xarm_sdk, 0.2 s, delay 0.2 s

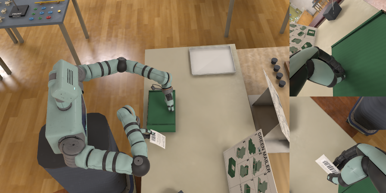R 426 -116 206, 86 -25 -44, -45 5 -89, 14, tips 12 26 104, 18 52 105, 4 53 105. L 565 99 93, 0 -1 -100, -15 99 -1, 0, tips 14 -36 103, 17 -45 104, 4 -47 104. Base. Camera 425 -829 1519, 0 59 -80, 98 -15 -11
right.set_servo_cartesian([426.4, -116.2, 206.0, -116.4, -4.0, -104.3])
right.set_gripper_position(147)
right.move_thumb(12.4, 25.9, 104.5)
right.move_index(17.9, 52.2, 104.9)
right.move_middle(3.8, 52.6, 104.9)
left.set_servo_cartesian([565.2, 99.3, 93.4, -179.7, 0.2, -171.3])
left.set_gripper_position(0)
left.move_thumb(13.6, -35.8, 102.5)
left.move_index(17.2, -44.7, 103.6)
left.move_middle(3.7, -47.1, 103.6)
base.move(0.0, 0.0, 0.0)

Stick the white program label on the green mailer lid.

right.set_servo_cartesian([428.0, -115.0, 205.3, -116.4, -4.1, -104.3])
right.set_gripper_position(144)
right.move_thumb(12.7, 25.6, 104.3)
right.move_index(17.9, 52.4, 104.8)
right.move_middle(3.8, 52.4, 104.9)
left.set_servo_cartesian([565.1, 100.5, 83.7, -179.9, 0.0, -171.4])
left.set_gripper_position(53)
left.move_thumb(12.8, -31.2, 103.8)
left.move_index(17.4, -48.3, 105.0)
left.move_middle(3.7, -48.3, 104.4)
base.move(0.0, -0.2, 0.0)
